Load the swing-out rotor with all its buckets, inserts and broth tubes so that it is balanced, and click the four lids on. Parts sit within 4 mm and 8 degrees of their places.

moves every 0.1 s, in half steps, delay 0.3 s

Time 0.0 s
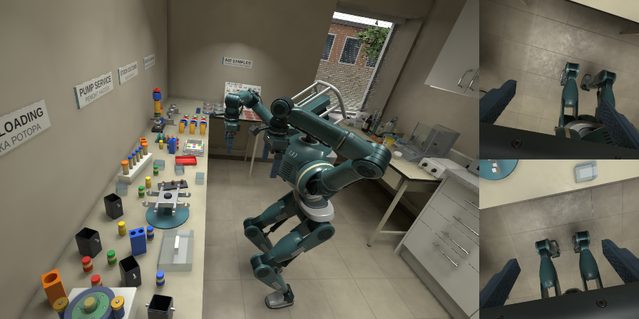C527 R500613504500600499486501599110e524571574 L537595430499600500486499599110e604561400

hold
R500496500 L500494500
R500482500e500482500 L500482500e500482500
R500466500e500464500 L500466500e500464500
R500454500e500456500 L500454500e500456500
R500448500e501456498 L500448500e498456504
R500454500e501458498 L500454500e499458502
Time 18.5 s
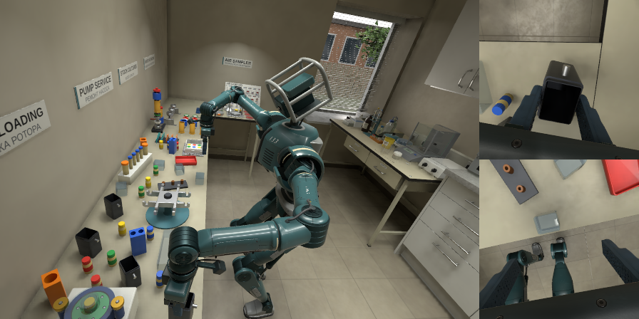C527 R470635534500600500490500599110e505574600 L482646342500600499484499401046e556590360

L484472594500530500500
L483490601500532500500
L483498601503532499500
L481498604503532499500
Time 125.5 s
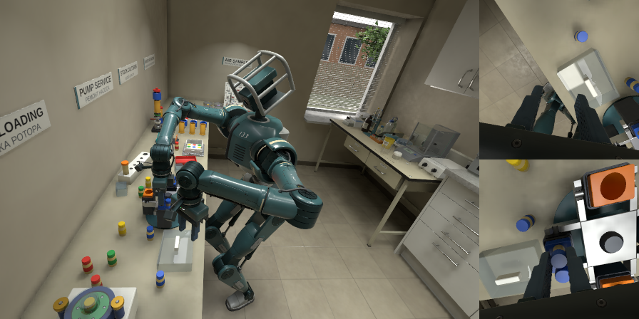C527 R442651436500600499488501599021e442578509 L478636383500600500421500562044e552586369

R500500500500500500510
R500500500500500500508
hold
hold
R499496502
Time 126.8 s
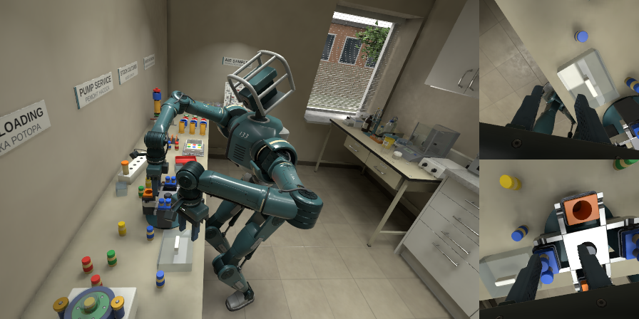C527 R431642448501600499491501600050e437573522 L477636383500600500421500562044e552586369

R425500577500504500500
R425500579502504501500
R425500579502506501500
R425502577
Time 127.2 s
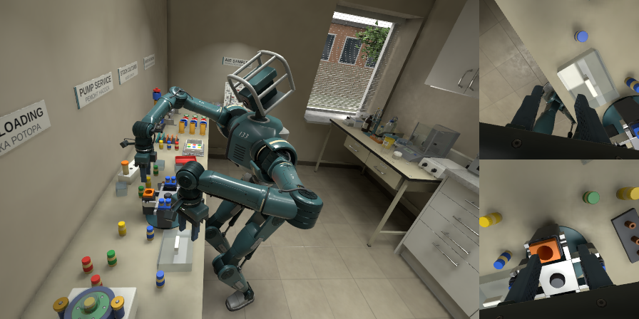C527 R414642465501600498494502600050e432573538 L478636383500600500421500562044e552586369

R425502577500504500500e496506547
R423500578502506501500
R424498577
R425502577500504500500
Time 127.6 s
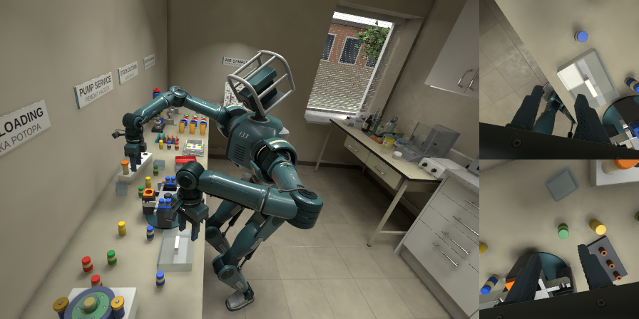C527 R397643483501600499497501600050e430575550 L478636383500600500421500562044e552586369

R429510575500504500500
R436516565502504501500
R457524544
R480526519
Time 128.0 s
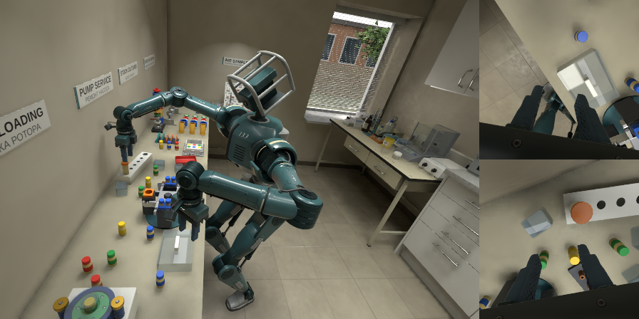C527 R381643501501600499501501600050e429579558 L478636383500600500421500562044e552586369

R493518506499502502500
hold
R500500500
hold
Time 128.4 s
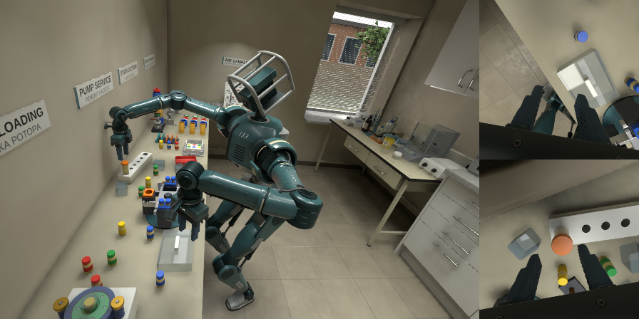C527 R375648507501600499503501600050e428582559 L478636383500600500421500562044e552586369

R500502500
R503512504
R505526504502500501500
R503532504
R503532504
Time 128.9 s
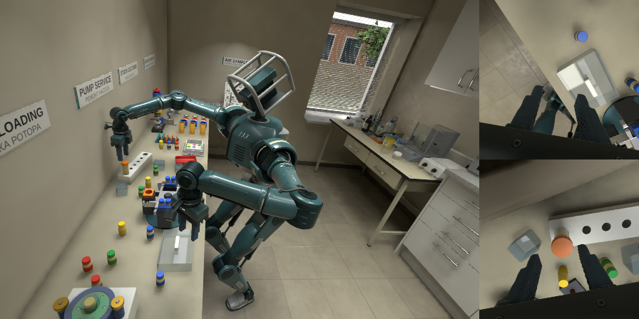C527 R375649507500600499503501600050e428583559 L478636383500600500421500562044e552586369

R501528503e497506496
R501524503500498500480
R501514498
hold
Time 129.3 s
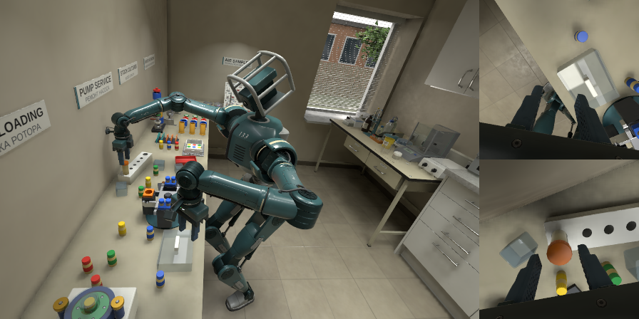C527 R375656508500600500503500600050e428585559 L478636383500600500421500562044e552586369

R500502500
hold
hold
R500480500501500498496
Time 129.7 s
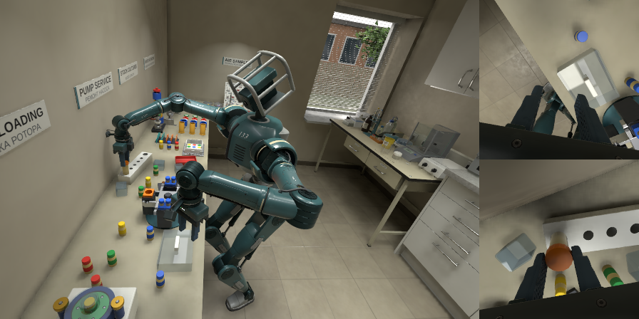C527 R376658508500600500502500600034e428586559 L478636383500600500421500562044e552586369

R500454500
R498426499
R497410501
R498402499500502500500
R502404496500504500500
